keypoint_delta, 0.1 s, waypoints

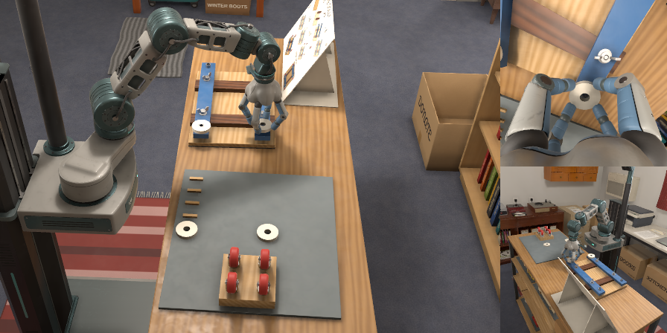R 65 1226 1576, 0 100 -1, 94 0 -34, 52, tips 0 -33 157, 35 0 157, 0 38 156, -34 0 157. Base. Camera 1308, 2 67 75, 100 -2 0

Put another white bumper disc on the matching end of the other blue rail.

R499500500513500496486500506t500502499i493500498m501498500r505500499 B500500500
